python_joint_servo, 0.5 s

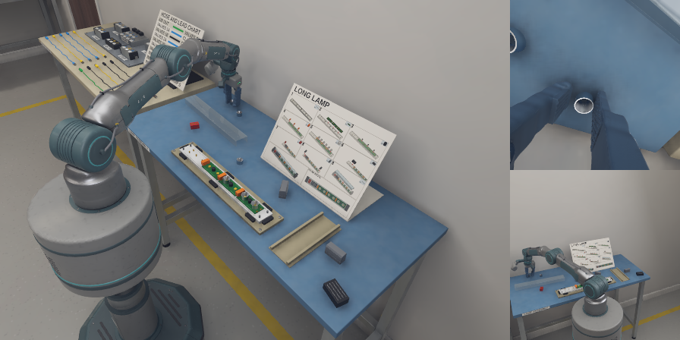R joints -20 73 36 5 63 12, 774 293 16, 8 11 -99, -11 99 10, 32. Torso joints 200. Base. Camera -176 -889 853, 53 56 -64, 73 -68 1
arm.servo_j([-0.351, 1.279, 0.635, 0.086, 1.107, 0.214])
arm.gripper.move(0.032)
torso.move(0.200)
base.move(0.000, 0.000, 0.000)

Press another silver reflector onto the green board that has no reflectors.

arm.servo_j([-0.352, 1.280, 0.633, 0.085, 1.109, 0.215])
arm.gripper.move(0.000)
